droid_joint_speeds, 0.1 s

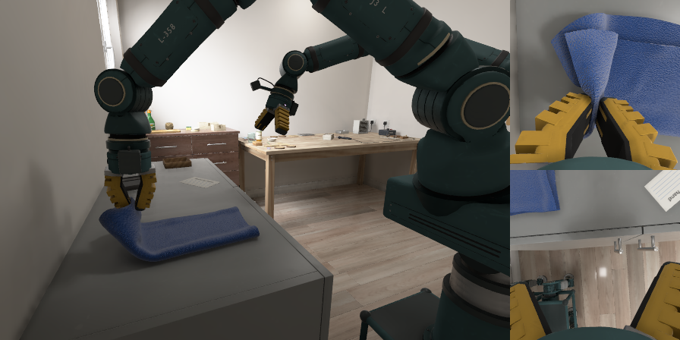R joints -34 67 31 70 -34 50 -24, 444 365 1030, -3 39 -92, 100 7 0, 87. L joints 66 30 -3 84 -9 46 -59, 261 723 929, 0 4 -100, 6 -100 -4, 2. Torso joints 115. Camera -236 679 1107, 90 -36 -25, -37 -93 0

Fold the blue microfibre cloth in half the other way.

[-0.01, 0.00, 0.00, -0.01, 0.00, 0.00, 0.00, 0.00, -0.38, -0.62, -0.17, 0.83, -0.33, -0.38, 0.46, 0.97, 0.000]
